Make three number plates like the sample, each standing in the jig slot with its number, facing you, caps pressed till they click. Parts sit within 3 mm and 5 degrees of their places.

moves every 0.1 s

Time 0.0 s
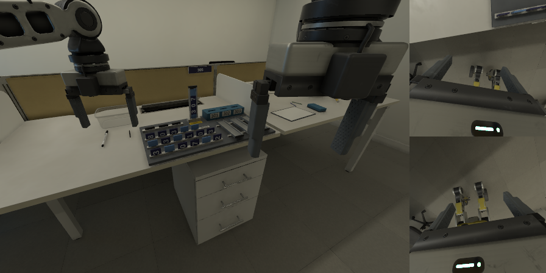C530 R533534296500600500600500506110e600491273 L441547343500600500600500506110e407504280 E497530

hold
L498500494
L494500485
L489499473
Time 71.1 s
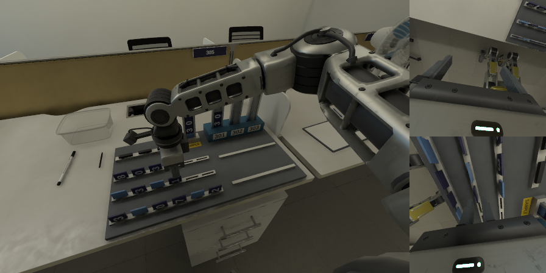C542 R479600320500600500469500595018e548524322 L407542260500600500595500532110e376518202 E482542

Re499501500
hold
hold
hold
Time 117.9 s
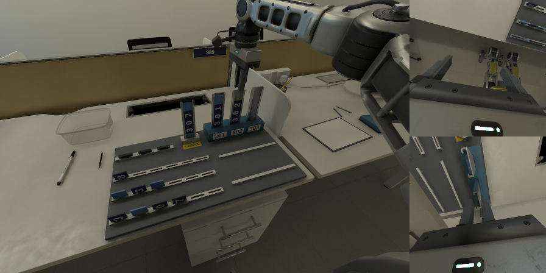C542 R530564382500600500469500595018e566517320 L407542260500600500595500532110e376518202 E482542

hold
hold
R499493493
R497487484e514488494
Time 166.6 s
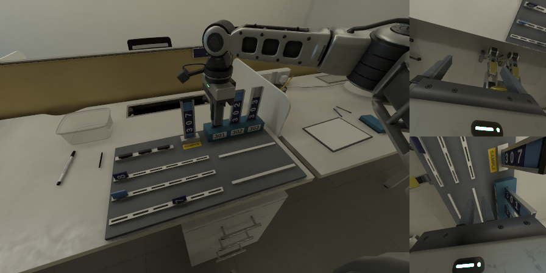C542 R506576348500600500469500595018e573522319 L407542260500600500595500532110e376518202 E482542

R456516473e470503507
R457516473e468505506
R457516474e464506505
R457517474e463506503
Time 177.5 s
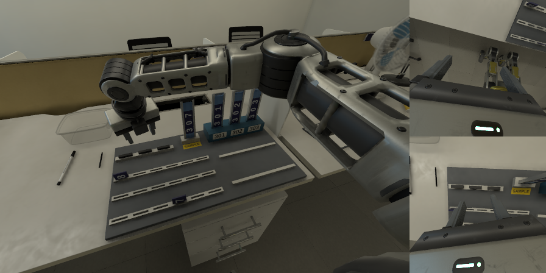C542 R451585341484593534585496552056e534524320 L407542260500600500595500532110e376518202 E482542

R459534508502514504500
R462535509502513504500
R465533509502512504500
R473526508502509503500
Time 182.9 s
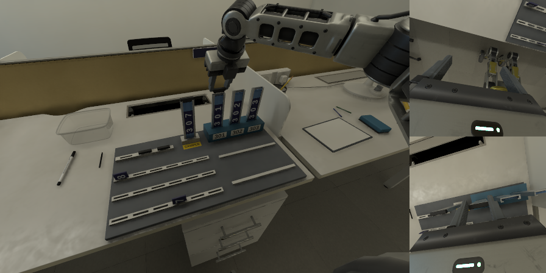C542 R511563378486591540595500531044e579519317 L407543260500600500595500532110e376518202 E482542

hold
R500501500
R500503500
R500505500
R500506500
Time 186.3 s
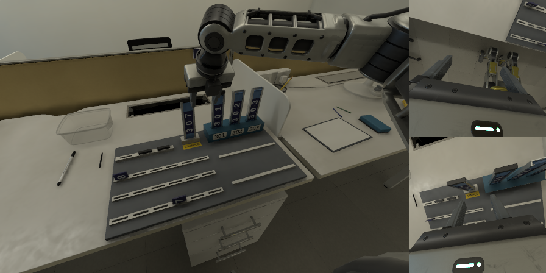C542 R500565358488591540595499531056e574518318 L407543260500600500595500532110e376518202 E482542

R458523479
R458524480
R458525483
R458527487e460510504
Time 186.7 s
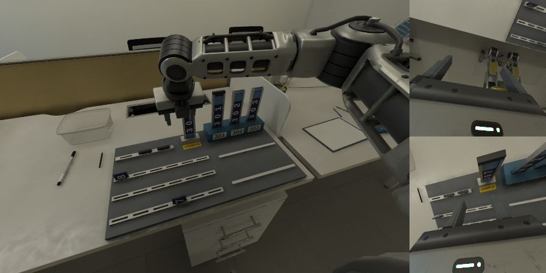C542 R482574349488591539595499531056e558521322 L407543260500600500595500532110e376518202 E482542

R459529494500499501500e460513502
R460531500e461515499
R462534504
R463534507
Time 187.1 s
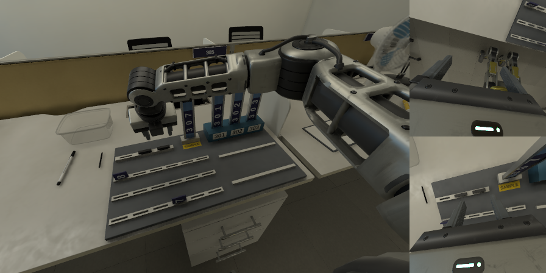C542 R463589347487591539595500531056e541527321 L407542260500600500595500532110e376518202 E482542

R465531508
R468529508
R475523507
R484515505
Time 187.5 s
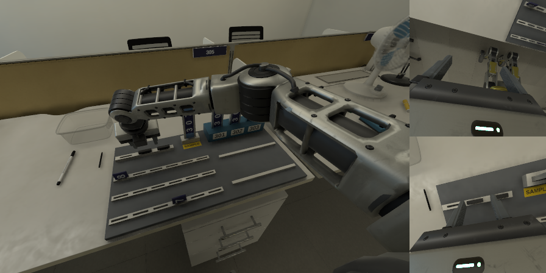C542 R449601350487591539595500531056e526536317 L407542260500600500595500532110e376518202 E482542

R493507503
hold
R500500500
hold
hold
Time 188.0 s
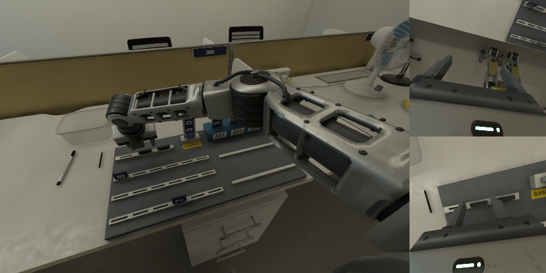C542 R447603350487591539595500532056e524538316 L407542260500600500595500532110e376518202 E482542

R500505500
R500511500
R500514500
R499511500
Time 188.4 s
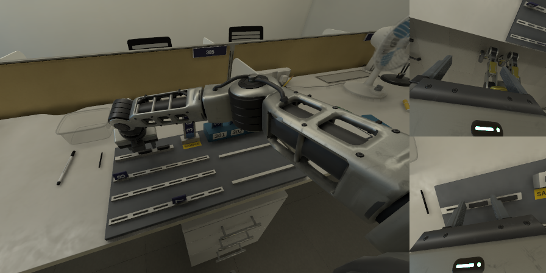C542 R447606350487591539595500532056e523540316 L407542260500600500595500532110e376518202 E482542

R500507500
hold
hold
R500500500500500500460
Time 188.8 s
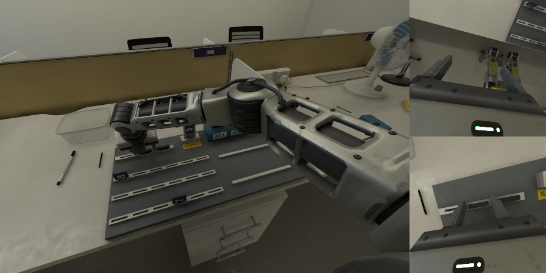C542 R447608350487591539595500532056e523541316 L407542260500600500595500532110e376518202 E482542

R500500500500500500460
R500500500500500500460
R500500500500500500490
R500500500500500500490
R500500500500500500490
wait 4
R500490500
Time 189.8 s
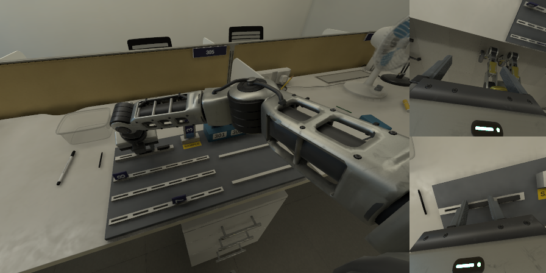C542 R447608350487591539595500532044e523541316 L407542260500600500595500532110e376518202 E482542

R502478500e504483503
R509466501
R519460501
R533462502
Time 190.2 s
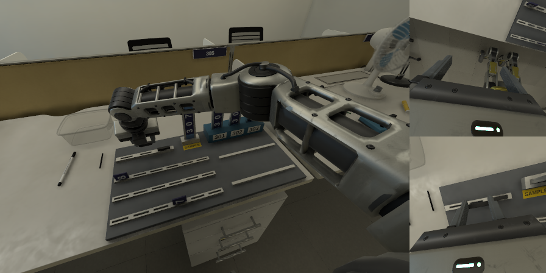C542 R451596350487591539595500532044e529534318 L407543260500600500595500532110e376518202 E482542

R544467502
R549471502
R549472503e549481504
R549472505e548481500
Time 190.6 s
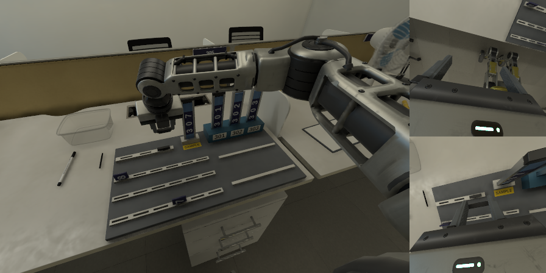C542 R470582352486591539595501532044e549525322 L407543260500600500595500532110e376518202 E482542

R549473507e547486497
R549475511e546489494
R549477516e544490491
R548479521
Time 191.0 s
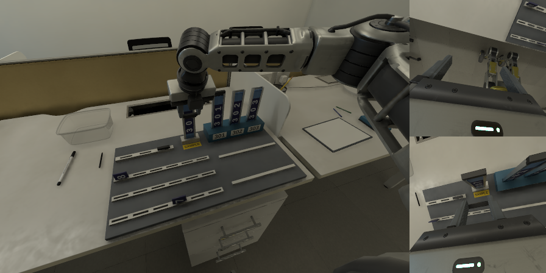C542 R491571356486591539595500532044e569520320 L407543260500600500595500532110e376518202 E482542

R547480525
R546482528
R545483529499500499500
R545483529
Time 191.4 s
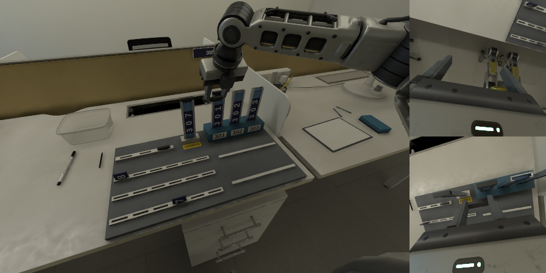C542 R511563368487591538595500532044e583519316 L407543260500600500595500532110e376518202 E482542

R544484528e518497491
R537492527e513498493
R528501526
R518510521
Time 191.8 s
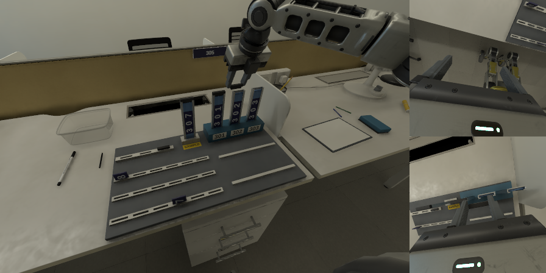C542 R526560380487592538595500532044e588519313 L407543260500600500595500532110e376518202 E482542

R511512516
R505508508
R501503503
hold
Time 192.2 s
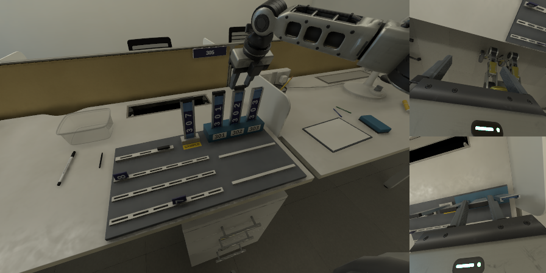C542 R529563384487592538595500532044e588521313 L407543260500600500595500532110e376518202 E482542

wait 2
R500501499
R499503499
R499505500
R500505500
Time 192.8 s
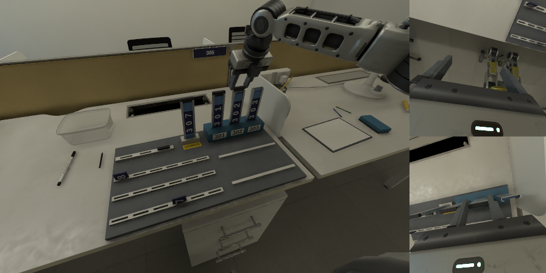C542 R529564384487592538595500532044e588522313 L407543260500600500595500532110e376518202 E482542

R500505500
R500505500
R500506500500501500500
R501508500
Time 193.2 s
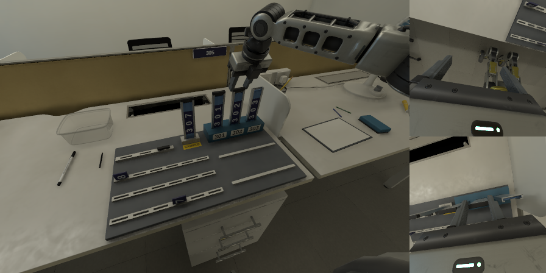C542 R529565384487591539595500532044e589522313 L407543260500600500595500532110e376518202 E482542

R501510500
R500511500
R500514500
R500516500
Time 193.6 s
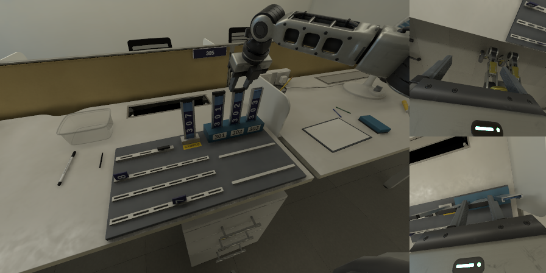C542 R529565384487591540595500531044e589523314 L407543260500600500595500532110e376518202 E482542

R500501501499500500500
hold
hold
R500501499
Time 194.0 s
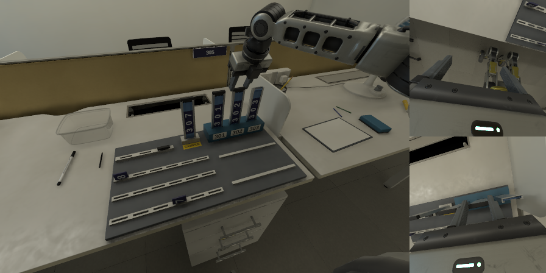C542 R529565384487591539595500531044e589522313 L407543260500600500595500532110e376518202 E482542

hold
hold
R500501499499500500512
hold
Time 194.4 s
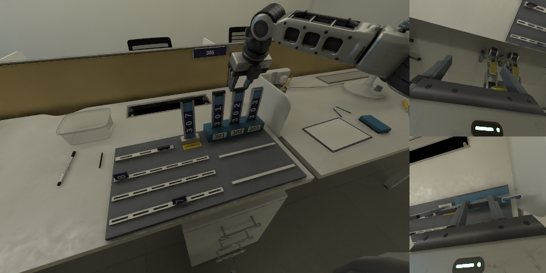C542 R529565384487591539595500531056e589523313 L407543260500600500595500532110e376518202 E482542

R500501500
hold
hold
hold
R499494493
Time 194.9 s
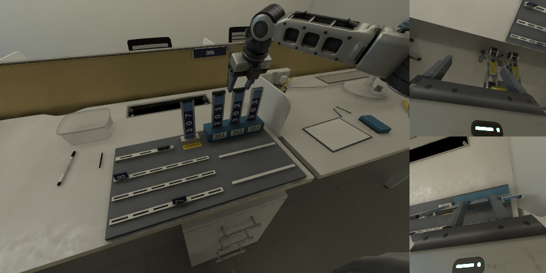C542 R529566384487591539595500531056e589523313 L407543260500600500595500532110e376518202 E482542

R497488484
R491489472
R483495463
R474503460
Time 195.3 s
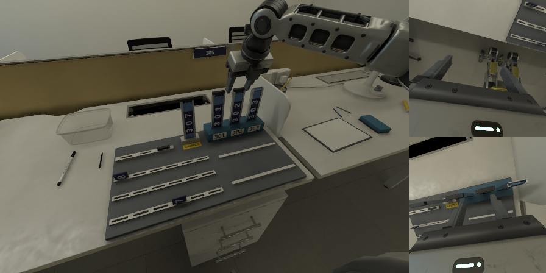C542 R525562373487591539595500531056e592521311 L407543260500600500595500532110e376518202 E482542

R467510463e492496504
R462517470
R458520476
R456522479
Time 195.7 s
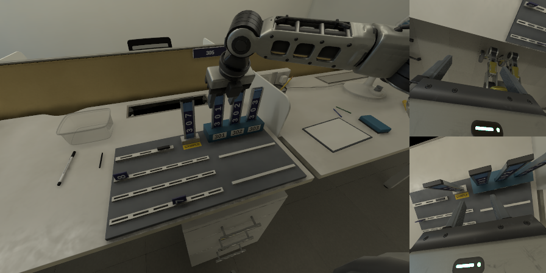C542 R512567361487591539595500531056e585521315 L407543260500600500595500532110e376518202 E482542

R456522480
R457524482
R457526486e461508512
R458529493e460510510
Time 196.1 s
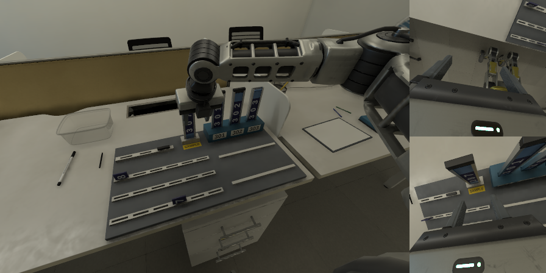C542 R491578352487591538595500531056e570524321 L407543260500600500595500532110e376518202 E482542

R459532499501499500500e458514508
R460534504e458517505
R461534507e460518502
R464533508e462520499
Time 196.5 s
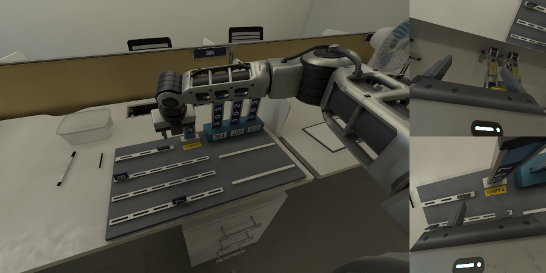C542 R474592353488591539595500531056e552531323 L407543260500600500595500532110e376518202 E482542

R467529508e464518497
R475523506
R483516504
R492508503
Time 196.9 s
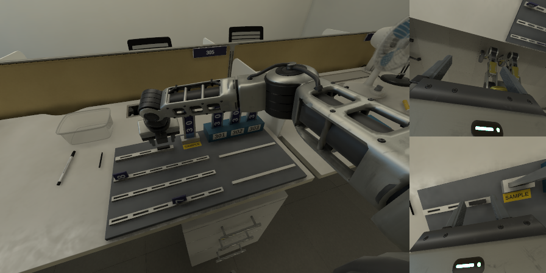C542 R463603355487591539595500532056e539537321 L407542260500600500595500532110e376518202 E482542

hold
hold
hold
hold
R500504500
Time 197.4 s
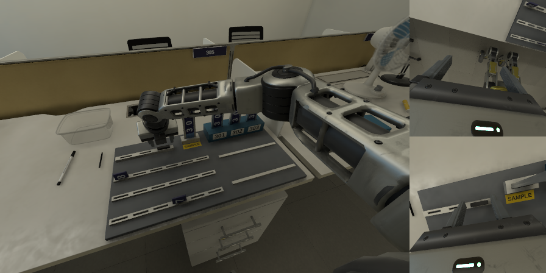C542 R462603355487591539595500532056e539538321 L407542260500600500595500532110e376518202 E482542

R500510500501500501500
R500512500
R501510501
R500506501
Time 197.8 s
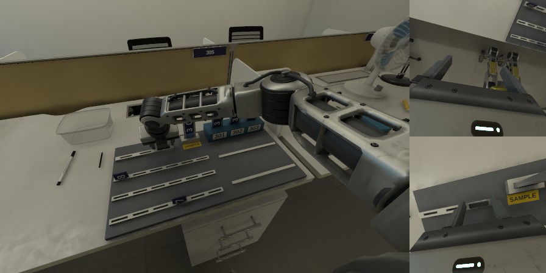C542 R462607355486591540595500532056e539540321 L407542260500600500595500532110e376518202 E482542

R500503500500501500500
hold
R500500500500500500460
R500500500500500500460
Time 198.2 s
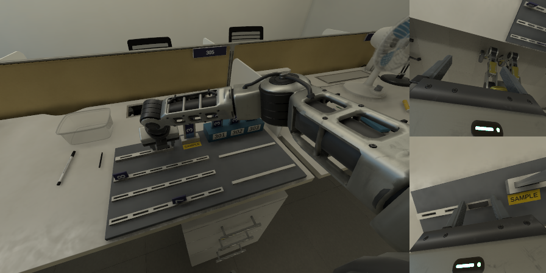C542 R462608355487591540595500531044e539540321 L407542260500600500595500532110e376518202 E482542

R500500500500500500460
R500500500500500500490
R500500500500500500490
R500500500500500500490
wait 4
R500490500
R501480500
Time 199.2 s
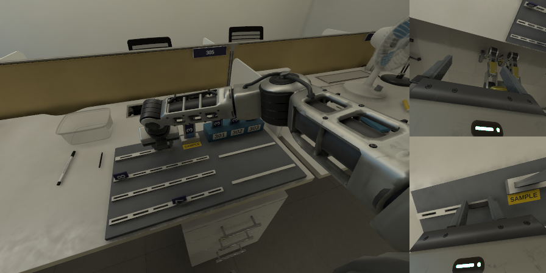C542 R462607355487591540595500531044e539540321 L407542260500600500595500532110e376518202 E482542

R507468501e512480503
R515462501e519476504
R528463502e532479504
R539470502e542483502
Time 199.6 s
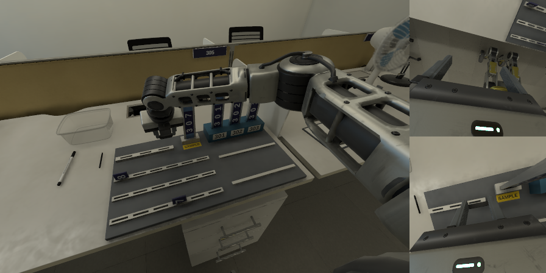C542 R469593356486591540595500531044e547532322 L407543260500600500595500532110e376518202 E482542

R545473503e545484500
R546474502e547485496
R546473503e544487494
R546476504e543490491
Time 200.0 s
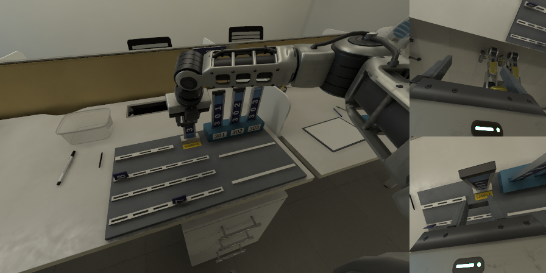C542 R488581357486591540595500531044e566525321 L407543260500600500595500532110e376518202 E482542

R546476508e542489488
R546478511
R545478515
R544480519
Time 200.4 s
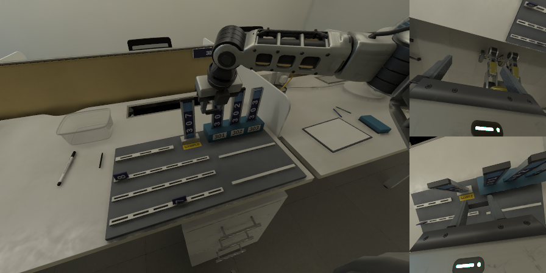C542 R508571362486591540595500531044e583522316 L407543260500600500595500532110e376518202 E482542

R544482523
R543483526
R543484527e519498488
R542484527e514495490
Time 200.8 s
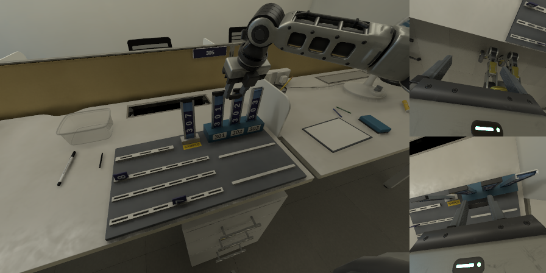C542 R526564372486591540595500531044e593522310 L407543260500600500595500532110e376518202 E482542

R541485527
R540487527
R533495525
R525503523
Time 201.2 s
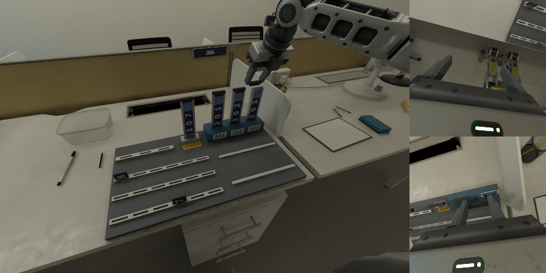C542 R543559384486591540595501531044e597521308 L407543260500600500595500532110e376518202 E482542

R515509519
R508511514
R504508508
hold
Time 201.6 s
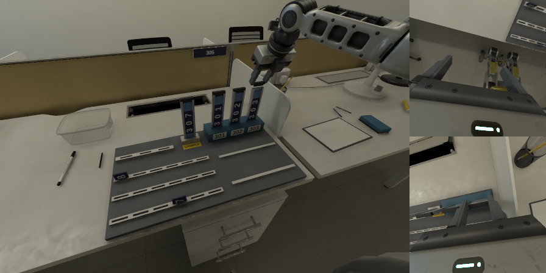C542 R547562390487591540595500531044e595523309 L407543260500600500595500532110e376518202 E482542

hold
hold
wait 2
R500502499
R500504499
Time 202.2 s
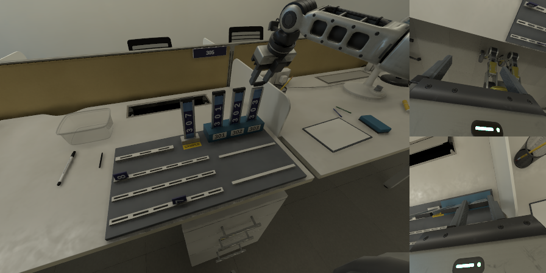C542 R547562390487591540595500531044e595523309 L407543260500600500595500532110e376518202 E482542

R500506500
R500506500
R500505500
R500505500
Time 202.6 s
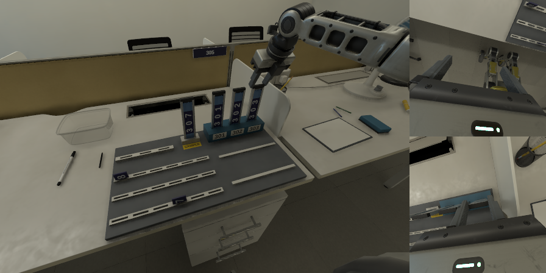C542 R547565390487591540595500531044e596524309 L407543260500600500595500532110e376518202 E482542

R500505500
R500508500
R500510500
R500512500
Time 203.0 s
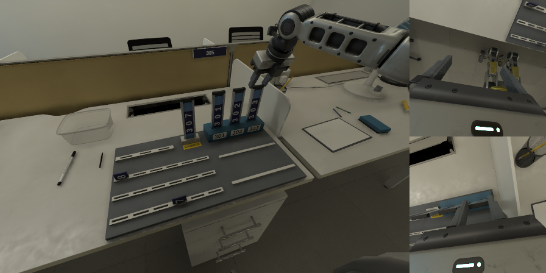C542 R547565390486590541595500531044e596525309 L407543260500600500595500532110e376518202 E482542

R500513500
R501516500
R501518500
R500502501499500500500
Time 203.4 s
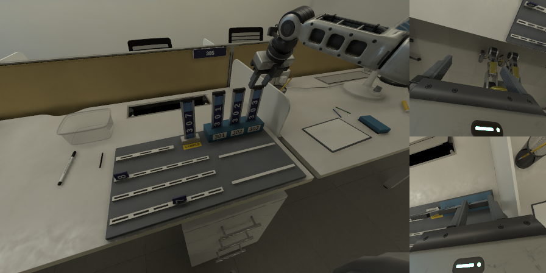C542 R547565391486590542595500531044e596525310 L407543260500600500595500532110e376518203 E482542

hold
R500502501
hold
hold
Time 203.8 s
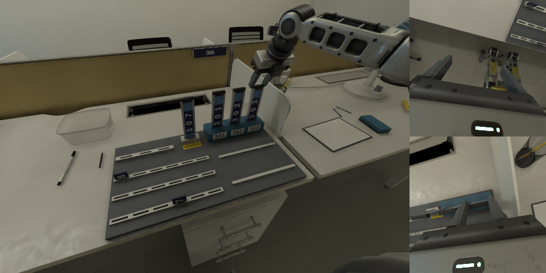C542 R547565390486590541595500531044e596525309 L407543260500600500595500532110e376518202 E482542

hold
R500502499499500500512
hold
hold
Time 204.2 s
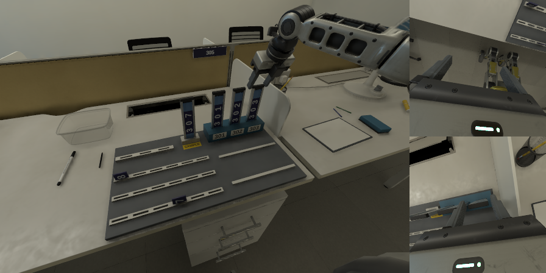C542 R547566390486590541595501531056e596525309 L407543260500600500595500532110e376518202 E482542

hold
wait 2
R501493496
R504485490
R509481480
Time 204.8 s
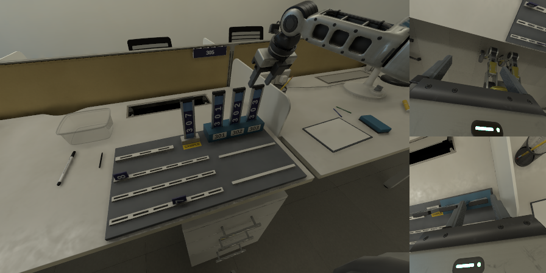C542 R548563388486590541595500531056e597524308 L407543260500600500595500532110e376518202 E482542

R514482471500500500540
R518484464500500500540
R520485460499500500540
R521486458
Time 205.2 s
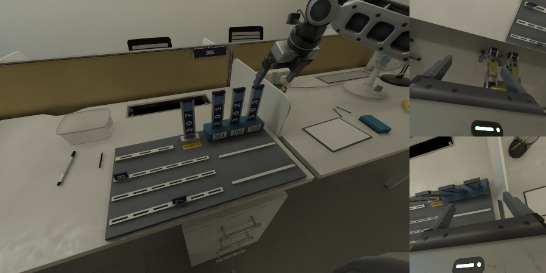C542 R555555374486590541595500531110e608524298 L407543260500600500595500532110e376518202 E482542

R521487459
R520487461
R518489465
R513491474
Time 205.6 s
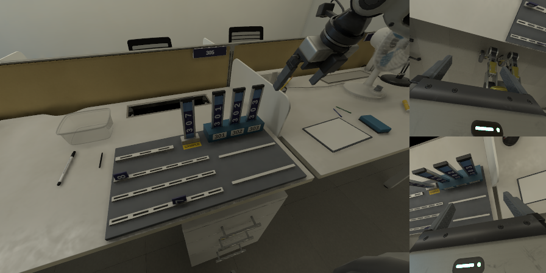C542 R563550357486590541595500531110e617526286 L407543260500600500595500532110e376518202 E482542

R509494483
R505498491
hold
R500500500
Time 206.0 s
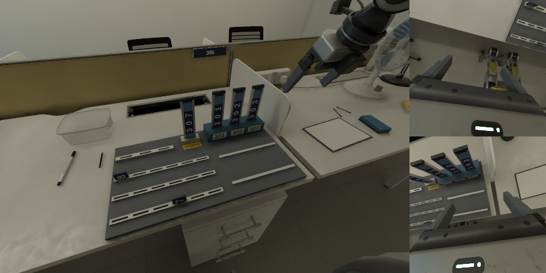C542 R566549352486591540595501531110e620527283 L407543260500600500595500532110e376518202 E482542

hold
hold
hold
hold
